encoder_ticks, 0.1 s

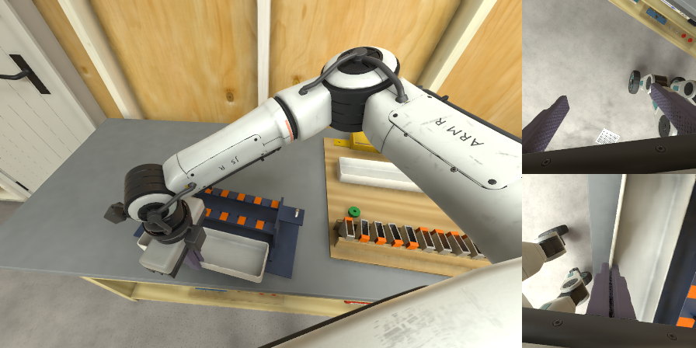R joints 93 0 -108 97 -89 72 38, 346 67 55, 0 0 -100, 85 -52 -1, 2. L joints 60 133 -52 136 115 -86 26, 180 450 235, 0 0 -100, 29 -96 0, 128. Torso joints 393. Base. Head -17 48. Camera 145 -23 540, 63 -20 -75, -30 -96 0
3103,2043,821,3147,1035,2864,2482,2,2736,3562,1455,3599,3351,1069,2342,128,393,0,0,2048,1852,2599

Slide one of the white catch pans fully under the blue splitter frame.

3104,2038,810,3145,1029,2857,2485,0,2736,3563,1455,3598,3351,1068,2341,128,393,0,0,2048,1853,2599
